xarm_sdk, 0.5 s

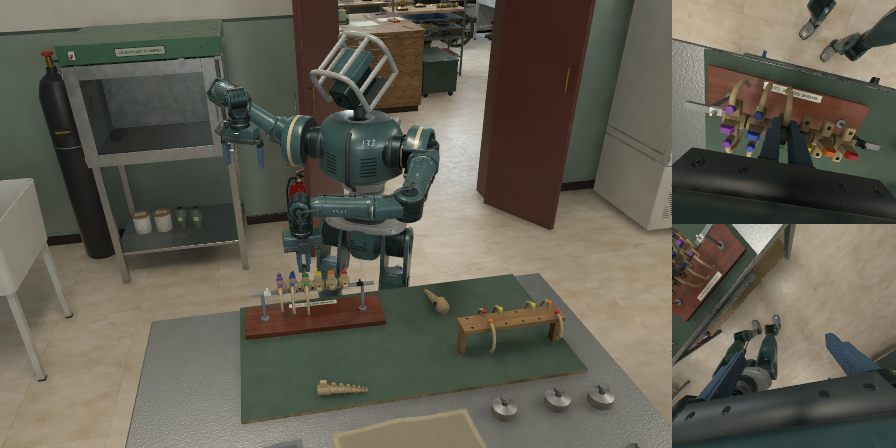R 289 -300 415, 0 0 -100, 0 -100 0, 110. L 474 -25 189, -4 -2 -100, -49 87 0, 11. Base. Camera 1677 571 1079, -81 -33 -49, -36 93 -3
right.set_servo_cartesian([288.6, -300.4, 414.5, -180.0, 0.0, -0.1])
right.set_gripper_position(850)
left.set_servo_cartesian([473.5, -24.9, 188.6, -179.9, -2.6, -150.6])
left.set_gripper_position(86)
base.move(0.0, 0.0, 0.0)

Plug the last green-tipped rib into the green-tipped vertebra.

right.set_servo_cartesian([288.5, -300.2, 414.8, -180.0, 0.0, -0.1])
left.set_servo_cartesian([472.5, -25.2, 177.4, -180.1, -2.9, -150.3])
left.set_gripper_position(1)
